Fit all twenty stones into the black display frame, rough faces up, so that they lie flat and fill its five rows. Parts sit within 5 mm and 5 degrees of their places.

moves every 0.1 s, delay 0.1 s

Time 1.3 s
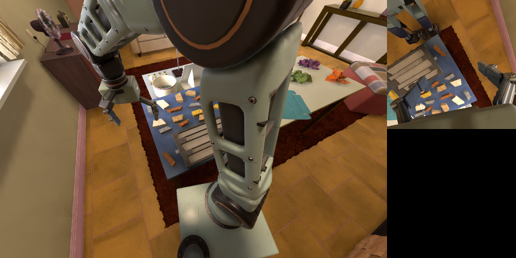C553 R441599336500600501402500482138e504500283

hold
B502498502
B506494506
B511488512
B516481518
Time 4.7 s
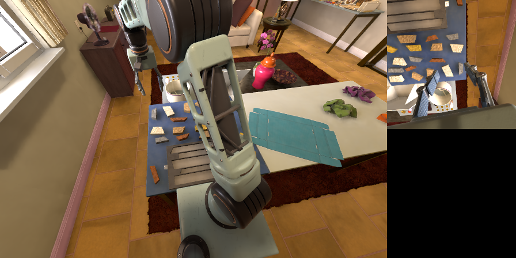C553 R447597388497600507406500465077e495514310

R507497563504494501500
R505498554503495501500
R504498543503496501500
R502498529503497501500
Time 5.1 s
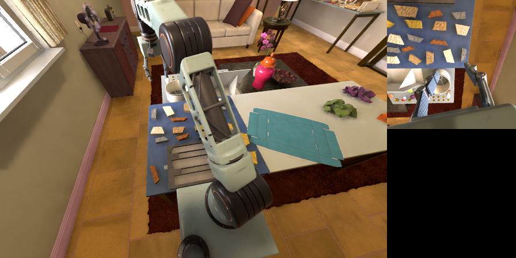C553 R450596415495599511410500456077e492531329

R501499516502498501500
R499499506
hold
hold
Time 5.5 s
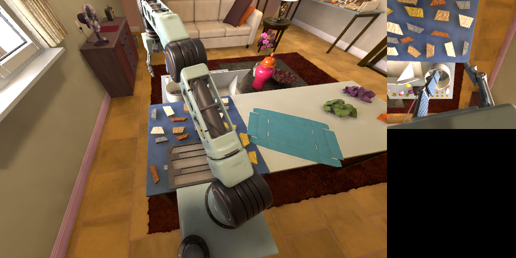C553 R451595423493599513412500453077e492541336

R500500500
hold
R500502500
R500506500e499508501
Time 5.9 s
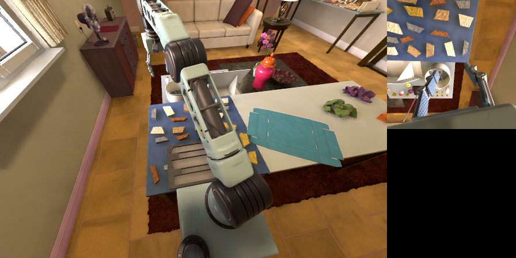C553 R451595423493599513412500453077e492540336

R500510500e499514501
R499515500e499517501
R500517500e499518500
R500522500e500521500
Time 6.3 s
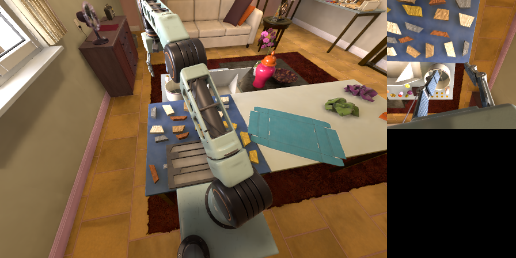C553 R451595423493599513412500453077e492541336

R500525500e500521500
R500528500e500520499
R500526500e500520500
R500522500e500521500
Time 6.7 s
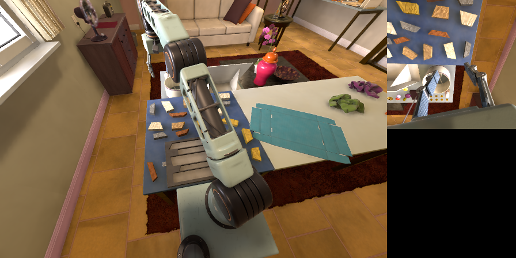C553 R451597423493599513412500453077e492540335

R500519500e500521500
R500520500e500521500
R500520500e500521501
R500520500e500521500
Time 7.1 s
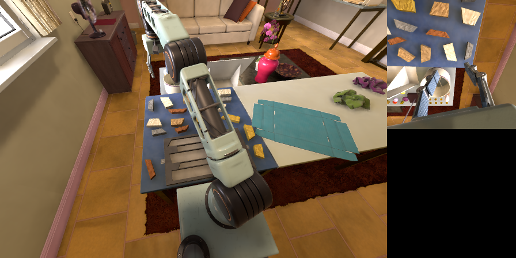C553 R451597424493599513412500453077e492540335

R500521500e500521500
R500520500e500521500
R500521500e500521500
R500522499e500521500
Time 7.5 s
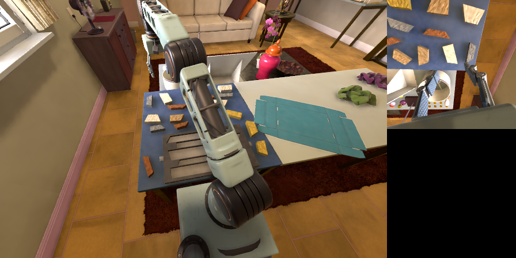C553 R451597424493599513412500453077e492540335

R500523500e500522500
R500520500e500522501
R500519500e500521500
R500521500e500521500
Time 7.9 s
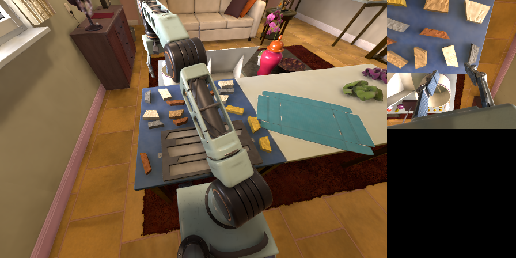C553 R451597423493599513412500453077e492540335

R500521500e500521500
R500522500e500521500
R500521500e500521500
R500520500e500521500
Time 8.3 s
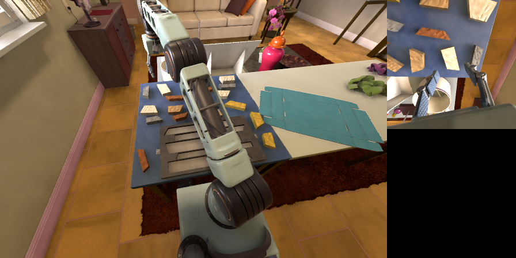C553 R451597424493599513412500453077e492540335

R500520500e500521500
R500521500e500521500
R500522500e500521500
R500520500e500521500
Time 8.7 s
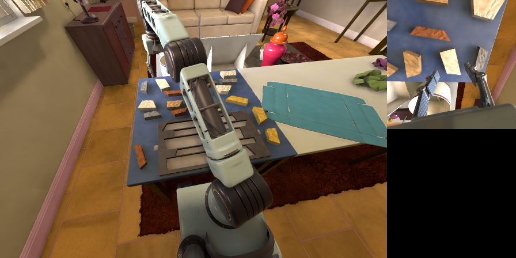C553 R451597424493599513412500453077e492540335

R500517500e500522501
R500513500e499522501
R500509500e499514501
Re500506500
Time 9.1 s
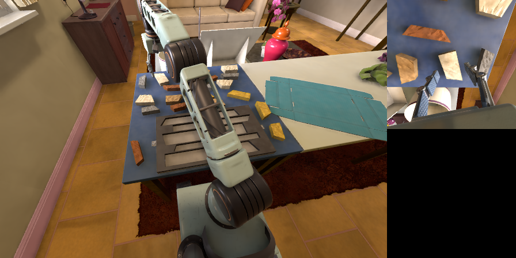C553 R451595423493599513411500453077e492541336

hold
hold
hold
R500502500500500500492
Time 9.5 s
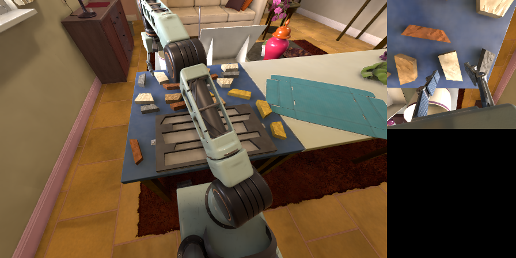C553 R451595423493599513412500453077e492541336

R501506500
R501510501500501500492
R501512502
R500512502500500500495
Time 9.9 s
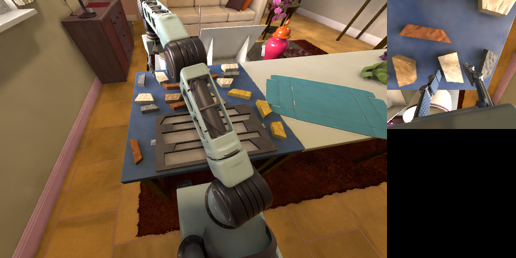C553 R451598424493599513411500454067e492540335

R499509501
R499506501
hold
R500501500
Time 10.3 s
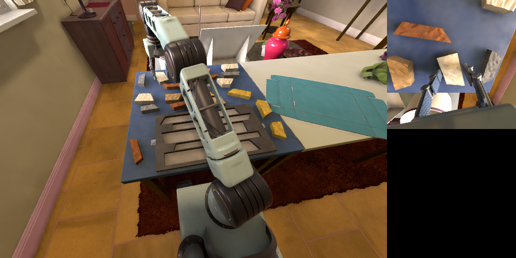C553 R451601424493599513411500454062e492541336

R500500500500500500480
R500500500
hold
hold
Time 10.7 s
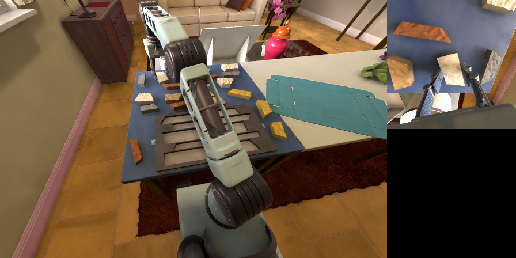C553 R451601424493599513411500454054e492541336

hold
hold
hold
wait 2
Re494499496
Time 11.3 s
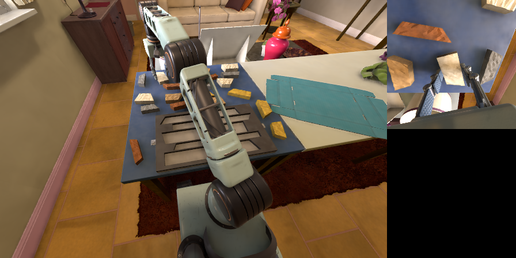C553 R451601424493599513411500454054e492541336

Re489499494
Re490501495
Re491503496
Re490503496
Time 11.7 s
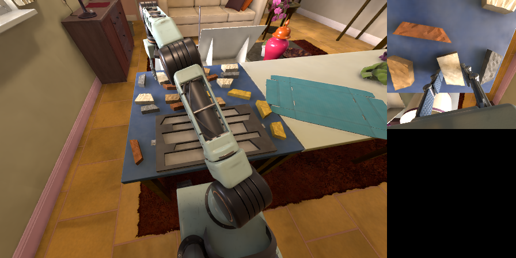C553 R451601424493599513411500454054e488541334

Re490504496
Re490504496
Re491505496
R501498500
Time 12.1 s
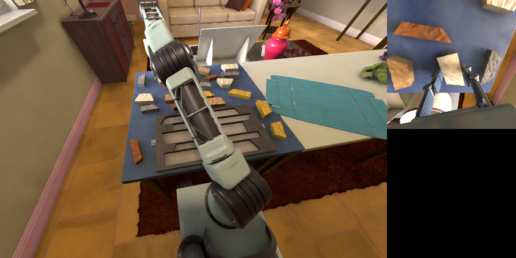C553 R451601424493599513411500454054e484542333

R500490500e498504500
R502481499
R508472492501497500500
R517468484501493500500
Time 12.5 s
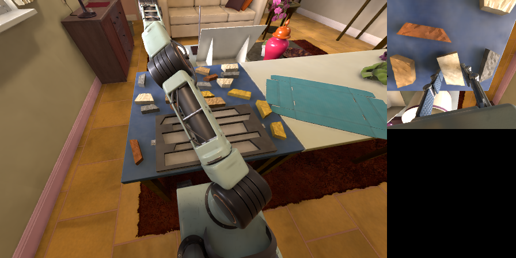C553 R451598424493599513411500454054e483544333

R525476474500490500500
R531490468500488500500
R535497463500486500500
R540497458499484499500
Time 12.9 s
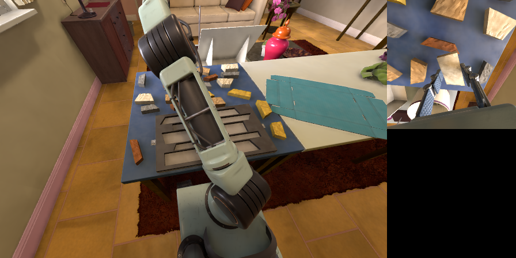C553 R461589414491599513419500442054e485526319

R542499456499483499500
R543499455499483499500e527469462
R544499454499483499500e529473464
R543499456499483499500
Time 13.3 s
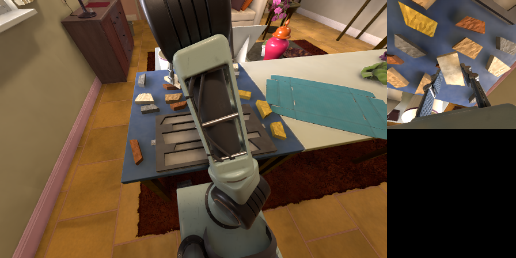C553 R479589395488599511436501423054e496508301

R544498455499483499500
R544498455499483500500
R544499455499482500500
R544498456499482499500
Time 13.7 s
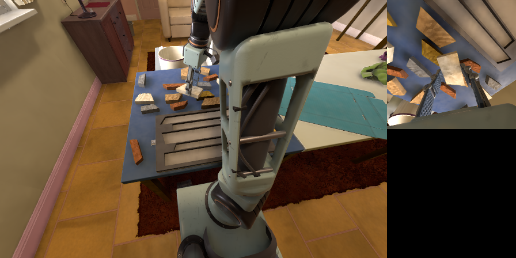C553 R498589375486599508459501409054e513499285

R543498456499483499500
R543498456499483499500
R544498455499483499500
R544498456499483500500e536505464
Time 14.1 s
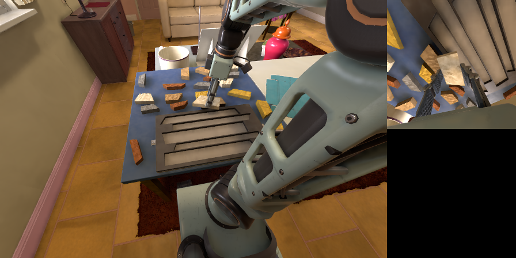C553 R517589355486599504486502401054e530496268

R542500458499484500500e534508466
R538501461499485500500e529509468
R529505471499489499500e519508477
R520511482499493499500
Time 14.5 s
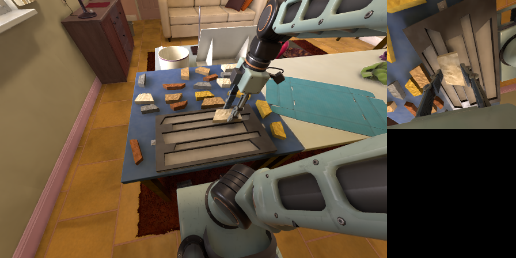C553 R535590337485599500511502401054e546499252

R510512491499497499500
R504507497499499499500
R501503499
hold
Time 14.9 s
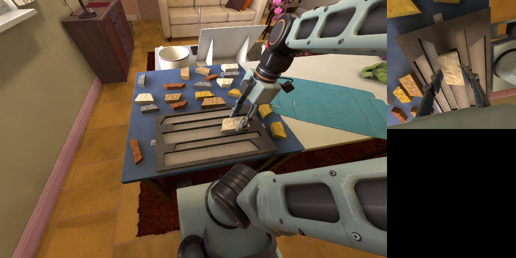C553 R540594331486599498518501402054e548501249

hold
hold
R501502500
R502506500
R502507500
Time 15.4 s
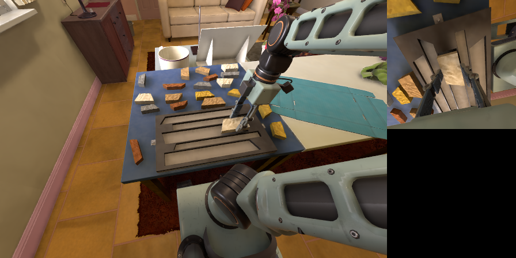C553 R541595331486599498518500402054e548500249

R501506500
R501506500
R501505500
R501503500
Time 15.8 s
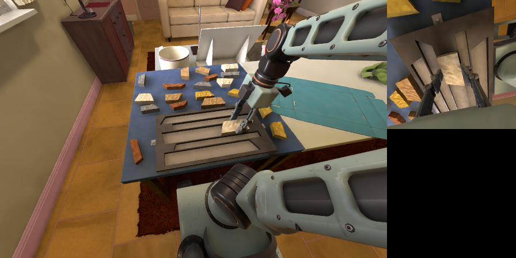C553 R541598331486599498517500402054e547500250

R501502500
hold
hold
R500501500500500500510
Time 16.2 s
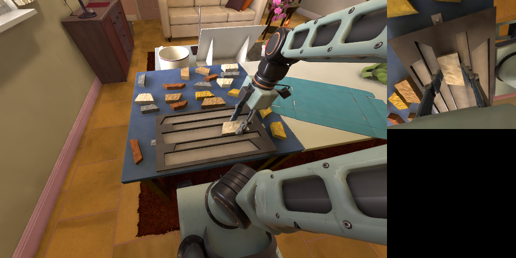C553 R542600331486599498517500402054e547500251

R500501500500500500509
hold
hold
hold
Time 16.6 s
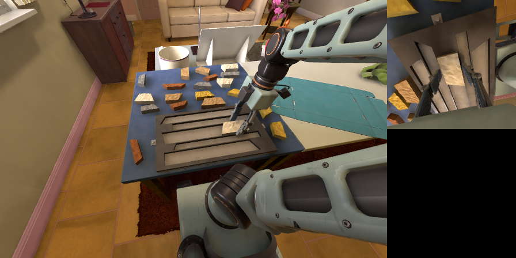C553 R542600331486599498518501402063e547500251

hold
R501489500500502500500
R505479500500506500500
R516479500500518499500
R526485500500532498500
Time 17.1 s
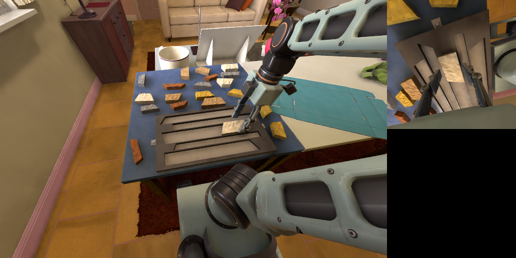C553 R543594331486599499510501400063e548500249

R534492499499542497500
R538497499498546496500
R539500500498547496500
R540500499497549497500
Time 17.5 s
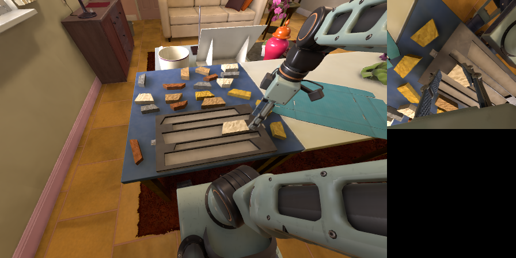C553 R559591331492600505447500415063e542500246

R540500499497548497500e490495517
R539501499497547497500e498497517
R536502499497544498500e496497522
R532503499497540499500e489496530
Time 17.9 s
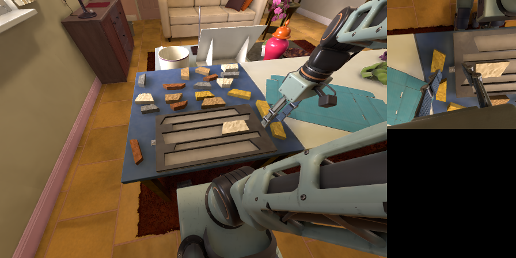C553 R576591330498600504404499472063e537498252

R524506499498529499500e488496529
R516508499498519499500e491498522
R507508500499509499500
R502506500
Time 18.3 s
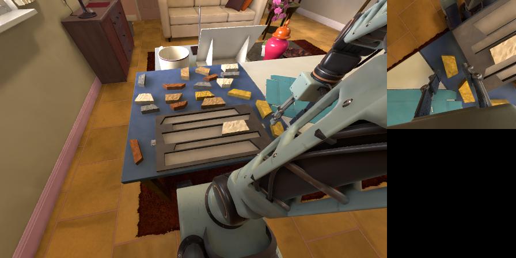C553 R585594330499600500401499511063e533496265

R500503500
hold
hold
hold
R500507500500501500492
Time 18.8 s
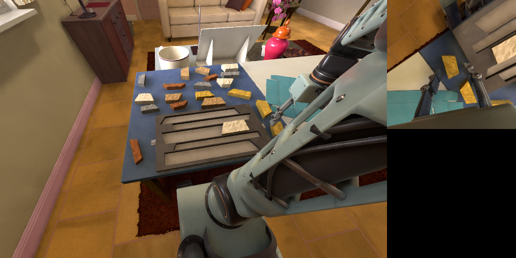C553 R586595330500600501401500511063e533496266

R500513499500501500490
R500514499
R501512500500500499494
R500510500
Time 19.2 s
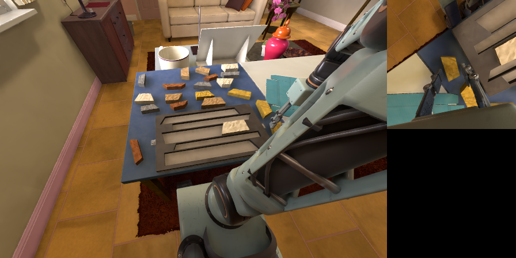C553 R586599330500600501401500512053e532496269

R500506500
hold
hold
R500500500500500500480
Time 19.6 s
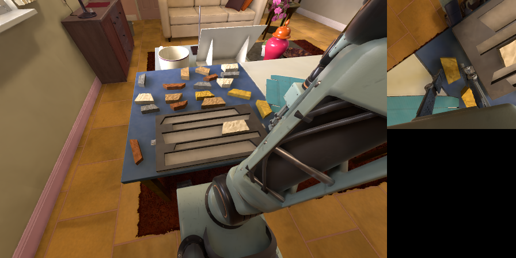C553 R586602330501600500401501512048e531496270

hold
hold
hold
hold
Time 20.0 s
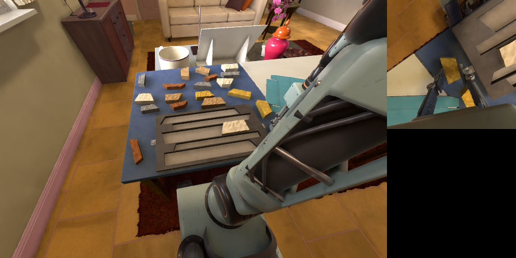C553 R586602330501600500401501512040e531496270

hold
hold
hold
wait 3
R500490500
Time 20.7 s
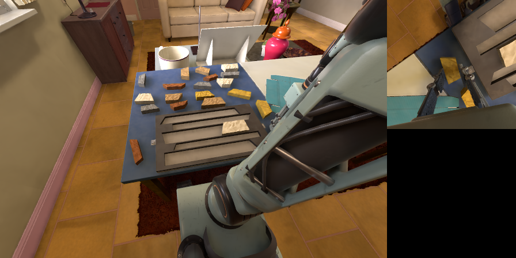C553 R586602330501600500401501512039e531496271

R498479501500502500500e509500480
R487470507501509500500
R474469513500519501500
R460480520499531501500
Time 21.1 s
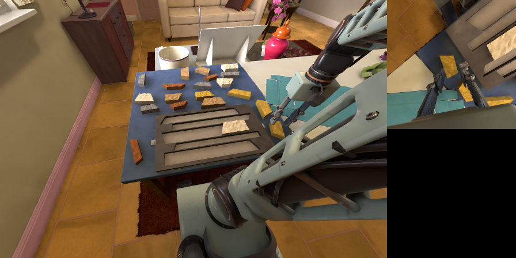C553 R582592332501600501403501522041e535497262

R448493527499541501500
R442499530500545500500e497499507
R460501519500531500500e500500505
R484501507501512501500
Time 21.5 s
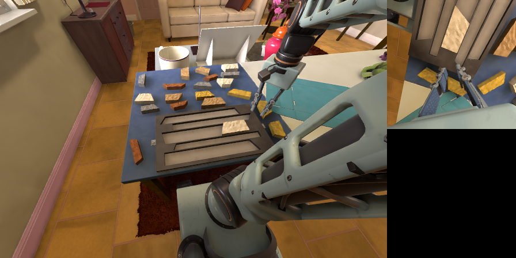C553 R560589343501600500431501572028e534496262

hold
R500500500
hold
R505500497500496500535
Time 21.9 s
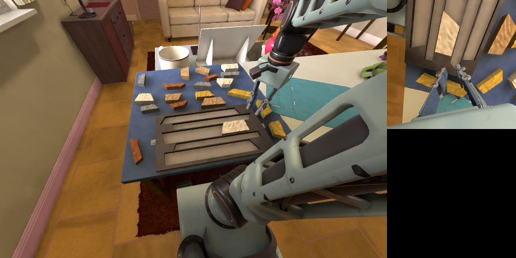C553 R559589344501600501434500575028e534497262

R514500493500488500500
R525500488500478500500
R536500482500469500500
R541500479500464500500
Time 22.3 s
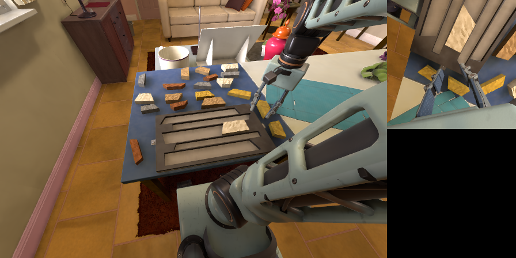C553 R567589340500600501418500557057e536497260

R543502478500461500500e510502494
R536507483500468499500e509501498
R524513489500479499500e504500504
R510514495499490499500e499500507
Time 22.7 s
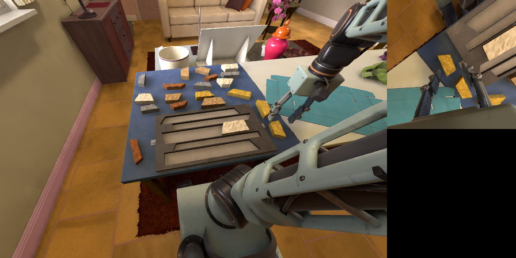C553 R583591331500600502401499510063e539498258

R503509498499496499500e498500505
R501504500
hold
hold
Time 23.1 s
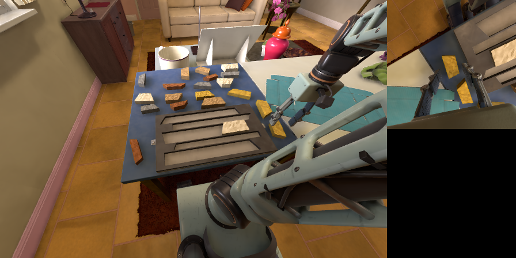C553 R585594330500600501400500504063e539497260

hold
R500508500500501500492
R500515500500501500490
R500515501
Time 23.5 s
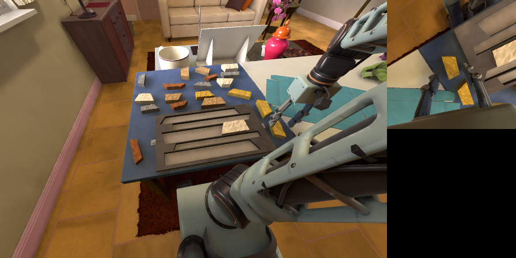C553 R585597330500600501400500505060e538497261

R500513500500500500492
R500509500
R500505500
hold
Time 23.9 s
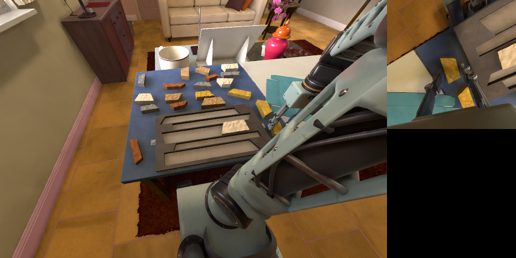C553 R585602330500600500400500505048e534496268

hold
hold
R501500501500500500480
hold
R500500500
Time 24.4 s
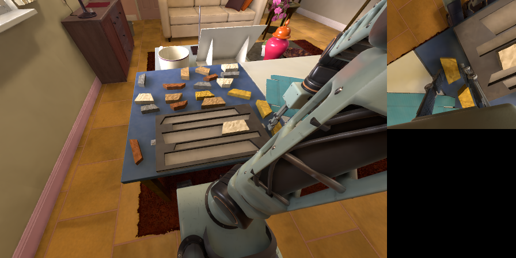C553 R585602330500600501400500505047e533496269

hold
hold
hold
hold
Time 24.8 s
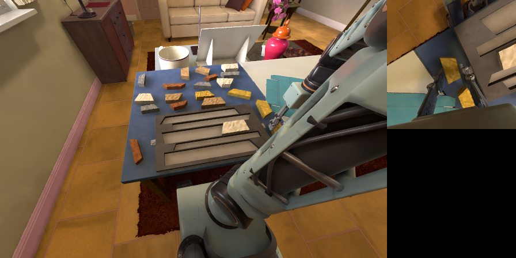C553 R585602330500600500400500505040e533496269

hold
R499491501
R497480502500501500500
R489470505500509500500
